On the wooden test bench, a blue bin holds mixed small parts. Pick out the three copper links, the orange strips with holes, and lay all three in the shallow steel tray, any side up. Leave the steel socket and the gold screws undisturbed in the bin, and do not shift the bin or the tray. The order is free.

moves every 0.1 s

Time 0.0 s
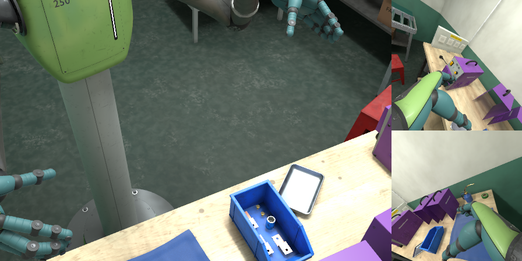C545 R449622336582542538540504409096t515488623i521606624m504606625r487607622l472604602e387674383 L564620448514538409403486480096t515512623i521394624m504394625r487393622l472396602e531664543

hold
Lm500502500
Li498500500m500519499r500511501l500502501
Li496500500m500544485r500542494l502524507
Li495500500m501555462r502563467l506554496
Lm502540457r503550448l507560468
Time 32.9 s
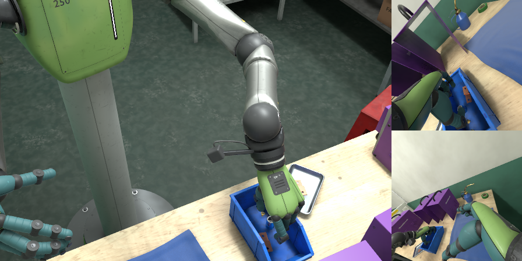C545 R449622336583542538541504409096t515488623i521606624m504606625r487607622l472604602e387674383 L537681364501600502465499594035t516488612i515419612m506456574r490460566l478461559e537647469

L505504487488505506500t501494494i501504494
L505502488488504505500t500496496i500504496
L503501493492502503500t500496499i500503499
L501500498497501501500t500498499
Lt500496499i500504499m500500498r500500498l501499498
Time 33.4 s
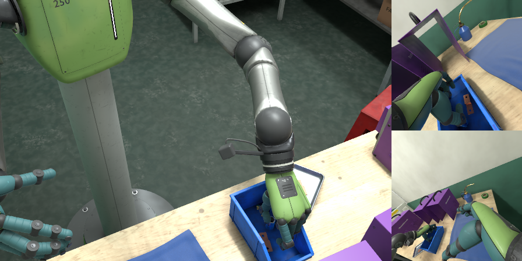C545 R449622336583542538541504409096t515488623i521606624m504606625r487607622l472604602e387674383 L538682359495599488469510595025t516481606i516425607m506456574r490460566l478461559e537651472

Lt500500499i500501500m500500501r499500500l501500500
Lt500498500i500503500m500500499r500500499l501500500
Lt500500501i500500501m500500501r500500501l500500501
L499501499i500502500
L496506497502502498500t501497500i500502500
L494511495503503495500t500499499i500503499
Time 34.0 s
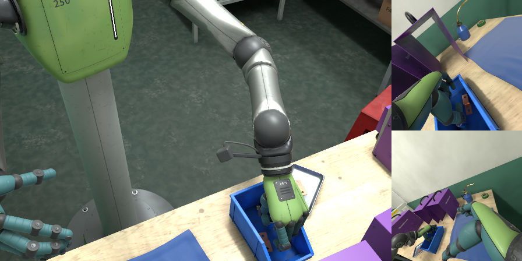C545 R449622336582542538541504409096t515488623i521606624m504606625r487607622l472604602e387674383 L537684358497599490471509595021t517478607i517429607m506456574r490460566l479461559e536651471

L496514496503503495500t501496499i501505499m500500497r500500497l500500498
L498516498502503496500t500500499i500501500m500500501r500500501l500500501e498500496
L500516499502503497500t500498500i500502500m500500499r500500499l501500500
L501516500502502498500t500500501i500498501m500500502r500500502l500500501
L500513500501502499500
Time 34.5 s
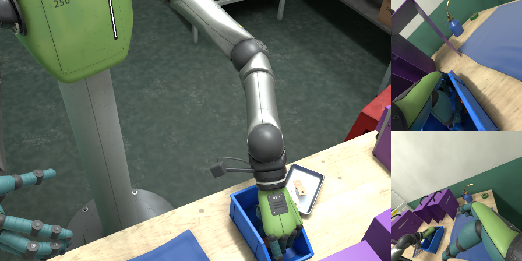C545 R449622336582542538540504409096t515488623i521606624m504606625r487607622l472604602e387674383 L537692358503600494477506597018t517476606i517431607m506456574r490460566l479461559e534651469

L501510500501502500500r500500501
L501506500501501501500
L500504500502501501500t500497500i500502500
L500503501503501501500t500497499i500502499m500500499r500500499
Lt500498500i500502500m500500499r500500499l501500500
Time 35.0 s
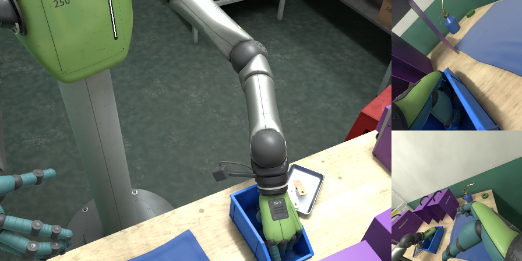C545 R449622336582542538540504409096t515488623i521606624m504606625r487607622l472604602e387674383 L537695358501600498479502598015t517474606i517432607m506456574r490460566l478461559e534651468

L500501501502500500500t500499499i500502499
Lt500497499i500503499m500500497r500500497l501500498
L500500500i500503499
Li500503500m500500497r500500497l501500497
Lt501497500m500500497r500500497
